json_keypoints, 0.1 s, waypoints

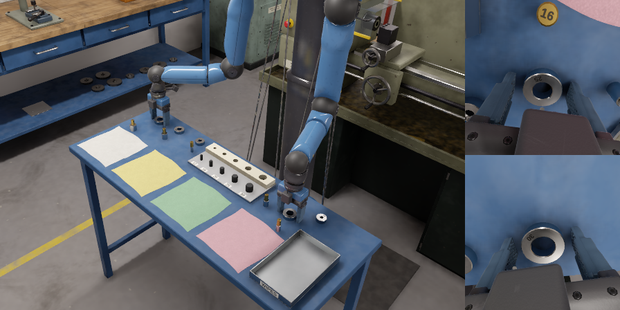R 340 -472 14, 0 0 -100, 0 -100 0, 74. L 440 314 15, -1 0 -100, 0 -100 0, 70. Base. Camera 1488 921 1141, -62 -52 -59, -66 75 3
{"right": {"points": [339.8, -472.4, 134.4, 339.7, -425.4, 14.4, 339.8, -519.4, 14.3]}, "left": {"points": [440.5, 314.2, 135.0, 439.8, 269.3, 14.9, 439.9, 359.3, 15.0]}, "base": [0.0, 0.0, 0.000]}

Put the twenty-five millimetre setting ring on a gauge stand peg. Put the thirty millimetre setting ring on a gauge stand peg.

{"right": {"points": [339.7, -472.4, 133.7, 339.7, -425.4, 13.7, 339.7, -519.4, 13.7]}, "left": {"points": [439.1, 314.4, 133.4, 440.0, 269.4, 13.4, 440.0, 359.4, 13.4]}, "base": [-0.4, -0.1, 0.000]}
